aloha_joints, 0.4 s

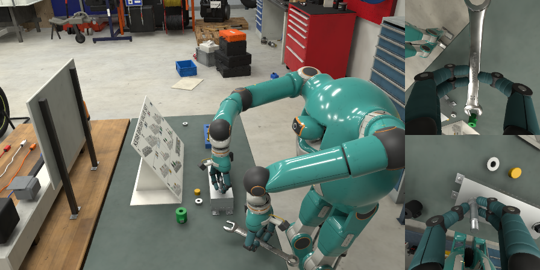R joints 97 12 -65 59 -97 95 -40, 498 88 81, -1 0 -100, 27 -96 0, 11, tips 0 -14 145, 12 15 146, -12 14 146. L joints 117 80 -120 90 -58 73 56, 461 375 103, -11 -9 -99, 79 59 -14, 12, tips 0 17 130, 12 -13 131, -12 -12 131. Torso joints 477. Base. Camera 732 1007 830, -16 -86 -49, -98 20 -4
[2.038, 1.389, -2.098, 1.563, -1.007, 1.268, 0.982, 0.10, 0.000, 0.017, 0.130, 0.012, -0.013, 0.131, -0.012, -0.012, 0.131, 1.702, 0.218, -1.140, 1.033, -1.689, 1.662, -0.700, 0.09, 0.000, -0.014, 0.145, 0.012, 0.015, 0.146, -0.012, 0.014, 0.146, 0.477, 0.000, 0.000, 0.000]

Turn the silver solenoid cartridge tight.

[2.038, 1.388, -2.098, 1.563, -1.007, 1.268, 0.982, 0.00, 0.000, 0.004, 0.122, 0.012, 0.002, 0.121, -0.012, 0.000, 0.124, 1.689, 0.219, -1.119, 1.025, -1.697, 1.664, 0.161, 0.00, 0.000, -0.004, 0.141, 0.012, 0.008, 0.144, -0.012, 0.007, 0.144, 0.477, 0.000, 0.000, 0.000]
